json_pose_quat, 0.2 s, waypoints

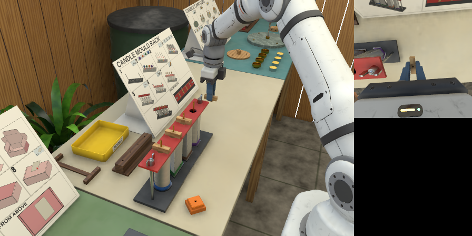R 550 -414 126, -1 0 -100, 11 -99 -1, 14. Base. Camera 150 509 686, 42 -72 -55, -86 -51 1
{"arm": {"position": [0.550, -0.414, 0.126], "rotation": [0.002, -0.998, -0.056, 0.005], "gripper": 0.014}, "base": [0.000, 0.000, 0.000]}

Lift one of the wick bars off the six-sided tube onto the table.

{"arm": {"position": [0.551, -0.426, 0.019], "rotation": [0.000, -0.999, -0.052, 0.005], "gripper": 0.000}, "base": [0.000, 0.000, 0.001]}
